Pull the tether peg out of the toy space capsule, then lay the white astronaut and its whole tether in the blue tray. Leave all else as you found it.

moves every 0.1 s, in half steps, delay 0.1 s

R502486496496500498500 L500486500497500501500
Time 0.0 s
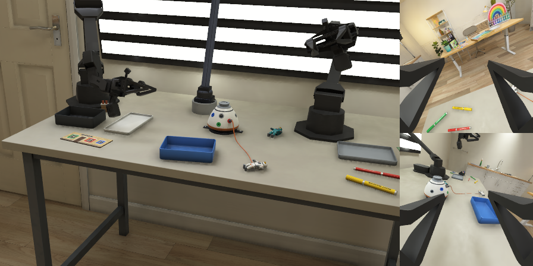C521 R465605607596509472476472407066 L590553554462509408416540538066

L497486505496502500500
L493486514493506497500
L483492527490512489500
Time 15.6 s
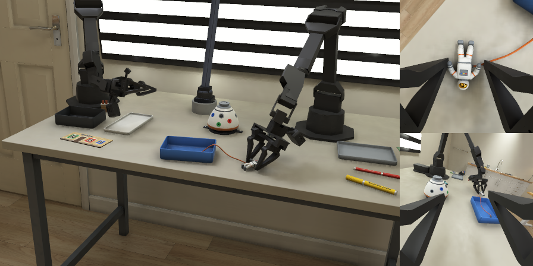C521 R465605607596509472476472407066 L544639537456587480457499590053

L491486491496500503496
hold
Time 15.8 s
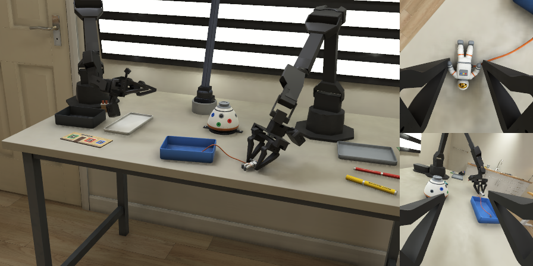C521 R465605607596509472476472407066 L544639537456587480457499590049

L491486491496500503496
hold
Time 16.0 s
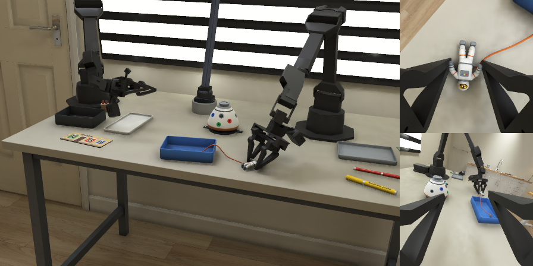C521 R465605607596509472476472407066 L544639537456587480457499590045

L491486491496500503496
hold
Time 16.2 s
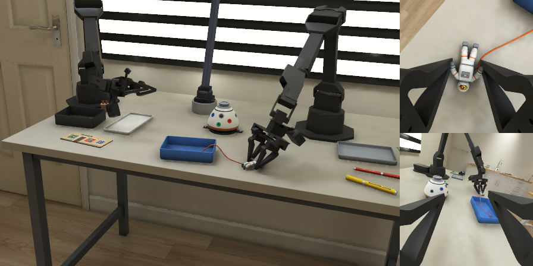C521 R465605607596509472476472407066 L544639537456587480457499590042

L490486493496500503496
hold
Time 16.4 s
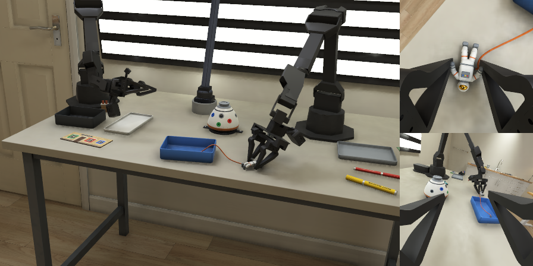C521 R465605607596509472476472407066 L544639537456587480457499590041

hold
L489466490496500505500
L487444490
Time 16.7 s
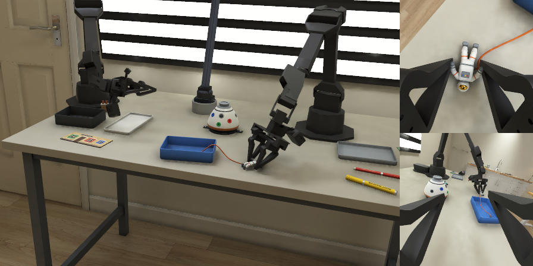C521 R465605607596509472476472407066 L544639537456587480457499590040

L482414491493500505500
L473384492490504506500
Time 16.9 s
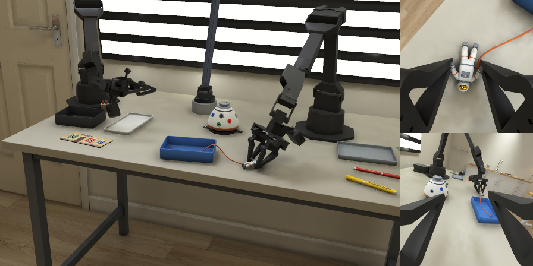C521 R465605607596509472476472407066 L544638537456588480457499590040

L458364500490508506500
L443352508491514505500
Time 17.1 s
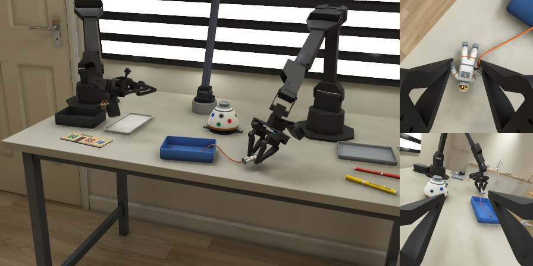C521 R465605607596509472476472407066 L543632537456587480456498590040

L431346514493516505500
L423346517493518505500
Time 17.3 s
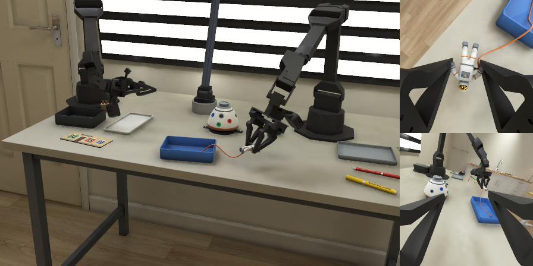C521 R465605607596509472476472407066 L540624538455587481458498591040

L421356518494518504500
L415368519495518502500
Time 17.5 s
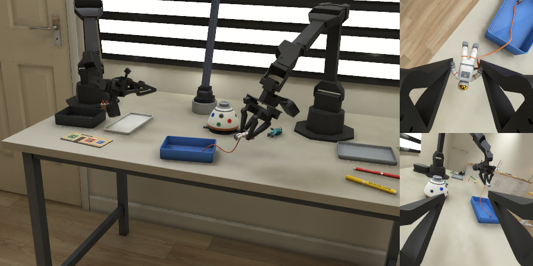C521 R465605607596509472476471407066 L535614539454587483462498593040

L409372523495520502500
L401380526496520503500
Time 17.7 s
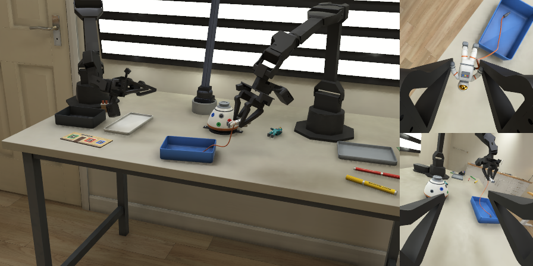C521 R465605607596509472476471407066 L529605541454587485466498594040

L390396532496520503500
L382408534496520503500
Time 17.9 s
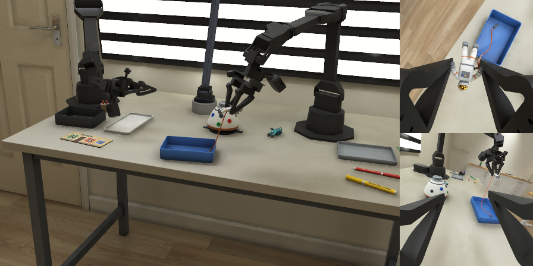C521 R465605607596509472476471407066 L522597543453588487471499596040

L381424536496520505500
L389436533496520505500
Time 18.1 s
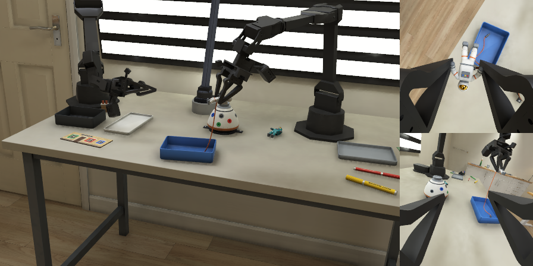C521 R465605607596509472476471407066 L513591545453588490476498597040

L410448526497514505500
L434458517497510505500
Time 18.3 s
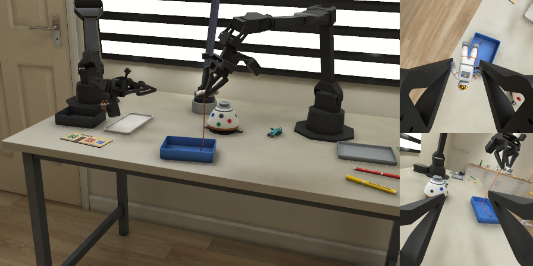C521 R465605607596509472476471407066 L504587548452588492482499598040

hold
hold
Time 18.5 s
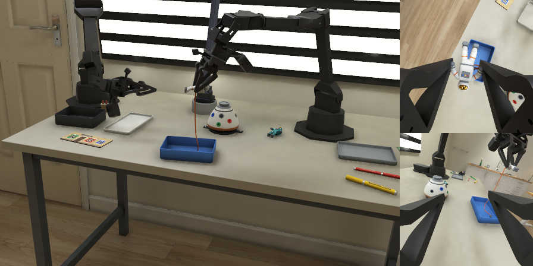C521 R465605607596509472476471407066 L499585550452588494485498599040

L489474499
hold
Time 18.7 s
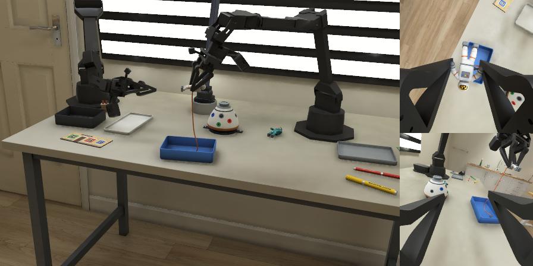C521 R465605607596509472476471407066 L497585550452588495486498599040

hold
hold
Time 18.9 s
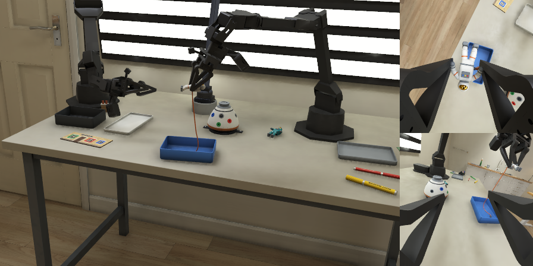C521 R465605607596509472476471407066 L497585550452588495486498599040

L495476502
hold
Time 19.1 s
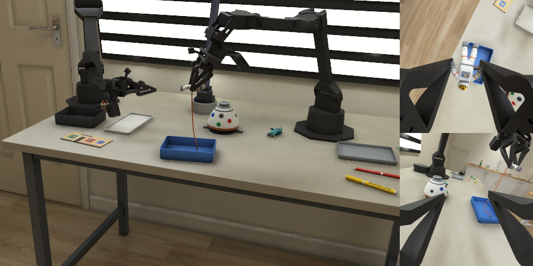C521 R465605607596509472476471407066 L497585550452588495486498599040

L497482505496500505500
L500492509495502506500
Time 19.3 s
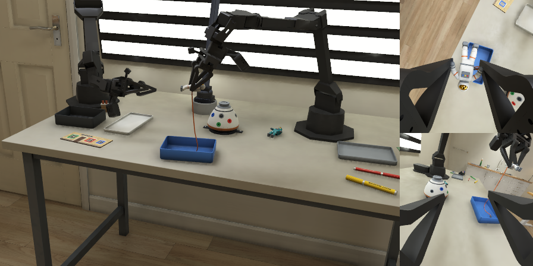C521 R465605607596509472476471407066 L497585550452588495486498599040

L499518515
L499540521
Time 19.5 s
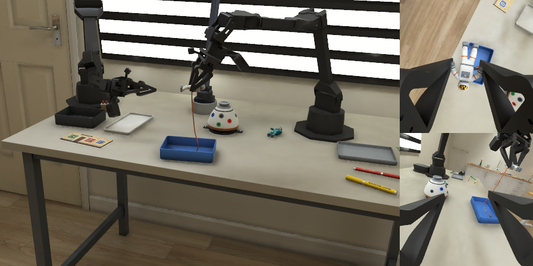C521 R465605607596509472476471407066 L497586550452588494486499599040

L495558524
L494574526497502505500
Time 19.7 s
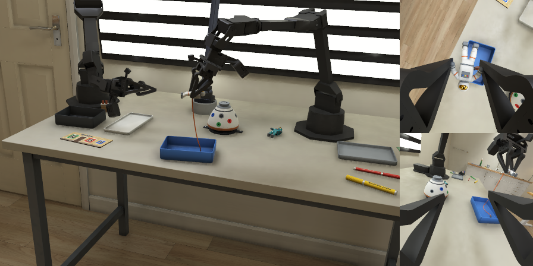C521 R465605607596509472476471407066 L497591551452588495486499599040

L492580525
L492582525
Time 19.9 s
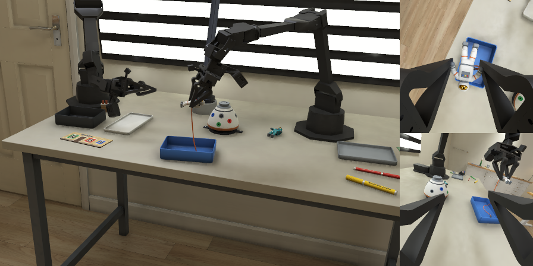C521 R465605607596509472476471407066 L497599552452588495487499599040

L491586523
L491590523496502503500
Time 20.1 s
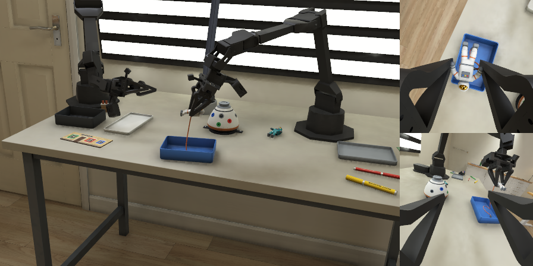C521 R465605607596509472476471407066 L497606554452587494486499599040

L493586519
L494582517
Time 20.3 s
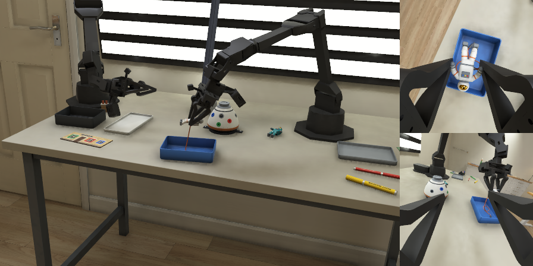C521 R465605607596509472476471407066 L496614555452587494487499599040

L494576513
L494572508
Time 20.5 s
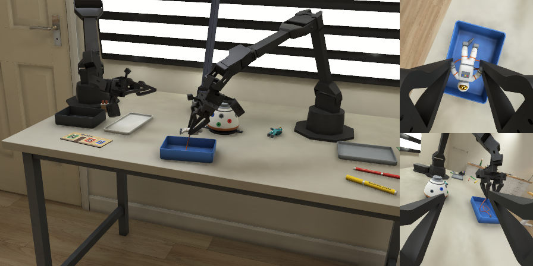C521 R465605607596509472476471407066 L496622557452587494487500599040

L494558504
L494546504
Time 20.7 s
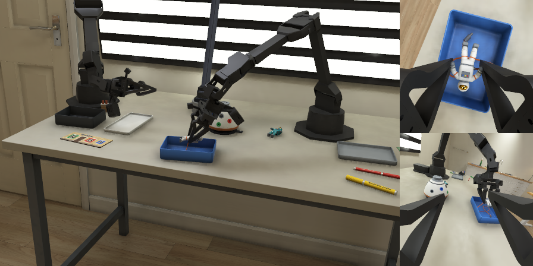C521 R465605607596509472476471407066 L496627557452587494487500599040

L494532504
L494522504
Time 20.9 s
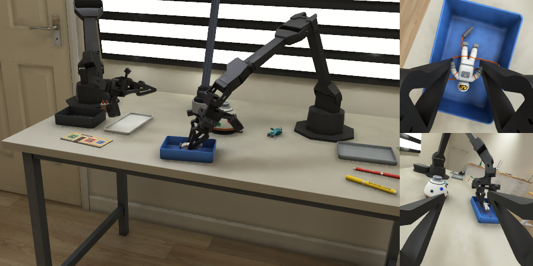C521 R465605607596509472476471407066 L496634557452587494487500599040

L494510504
hold
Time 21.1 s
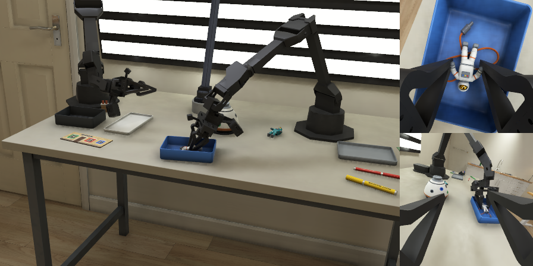C521 R465605607596509472476471407066 L496636557452587494487500599040

hold
hold
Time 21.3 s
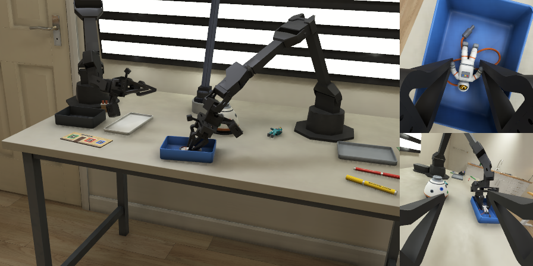C521 R465605607596509472476471407066 L496637557451587493487500599040

hold
hold
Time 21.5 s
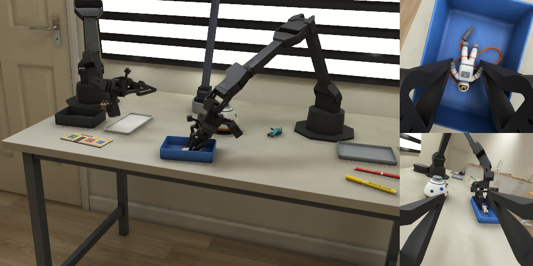C521 R465605607596509472476471407066 L496637557451587493486500599040

hold
hold
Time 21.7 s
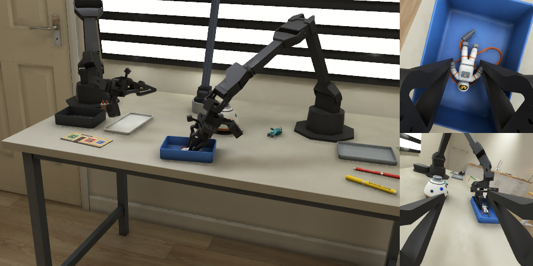C521 R465605607596509472476471407066 L496637557451587493486500599040

hold
L497496505500502500510
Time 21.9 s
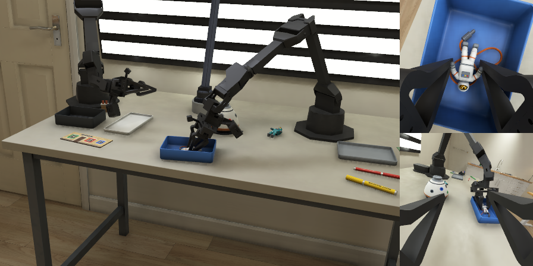C521 R465605607596509472476471407066 L496637557451587493486500599040

hold
hold
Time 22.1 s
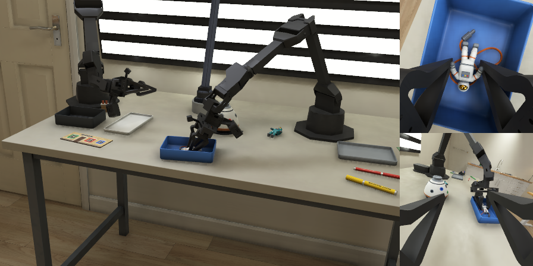C521 R465605607596509472476471407066 L496637557451587493486500599041

hold
hold
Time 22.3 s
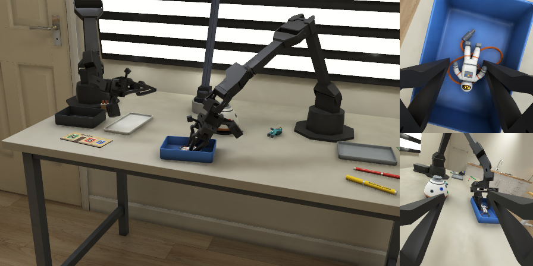C521 R465605607596509472476471407066 L496637557451587494487500599050

hold
hold
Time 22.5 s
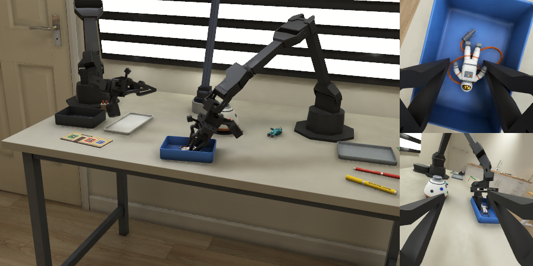C521 R465605607596509472476471407066 L496637557451587494487500599050

hold
hold
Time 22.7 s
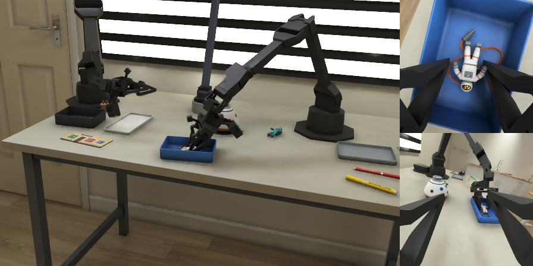C521 R465605607596509472476471407066 L496637557451587494487500599050

hold
hold
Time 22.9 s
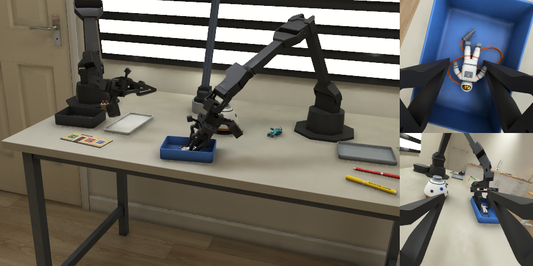C521 R465605607596509472476471407066 L496637557451587494487500599050

hold
hold
hold
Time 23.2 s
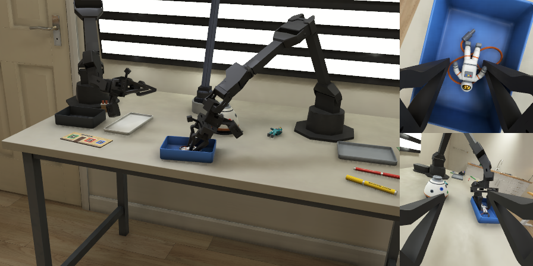C521 R465605607596509472476471407066 L496637557451587494487500599050

hold
hold
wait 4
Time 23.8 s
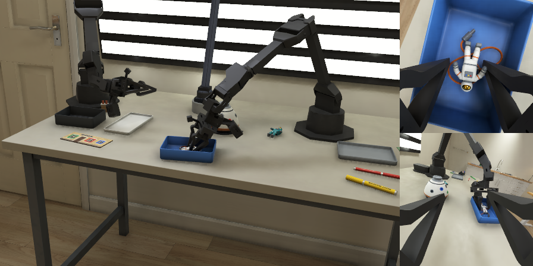C521 R465605607596509472476471407066 L496637557451587494487500599050

hold
hold
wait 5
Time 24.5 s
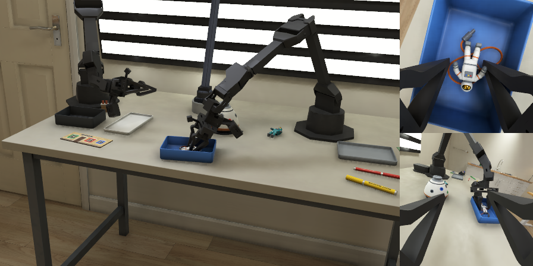C521 R465605607596509472476471407066 L496637557451587494487500599050

hold
hold
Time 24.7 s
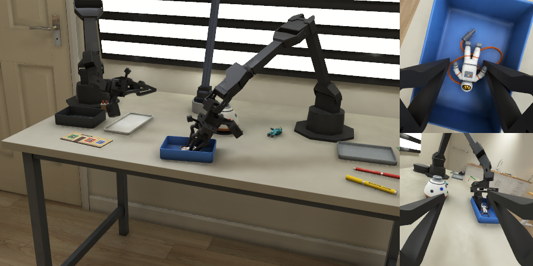C521 R465605607596509472476471407066 L496637557451587494487500599050

hold
hold
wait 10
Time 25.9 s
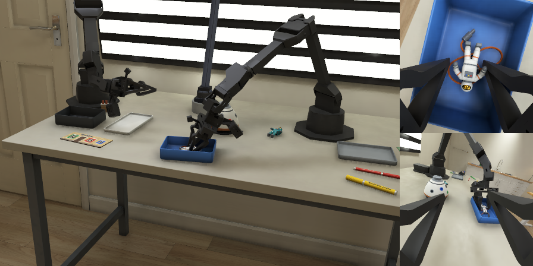C521 R465605607596509472476471407066 L496637557451587494487500599050

hold
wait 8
L495488502499502502500
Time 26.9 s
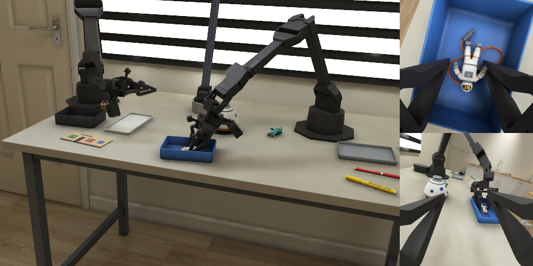C521 R465605607596509472476471407066 L496637557451587494487500599050

L489462499497502505500
L485432495497500507500
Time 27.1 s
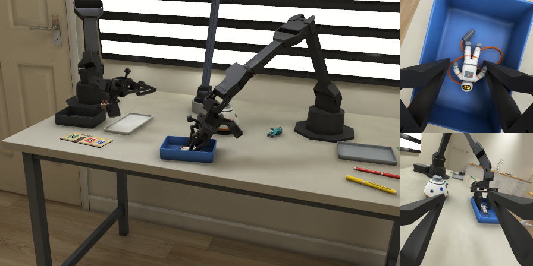C521 R465605607596509472476471407066 L496637557451587494487500599050

L485400495496500509500
L486368493493500510506
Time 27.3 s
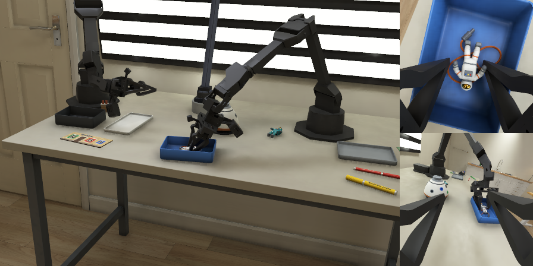C521 R465605607596509472476471407066 L497636558452588495487499599050

L496342489493500510500
L508334488493498510510
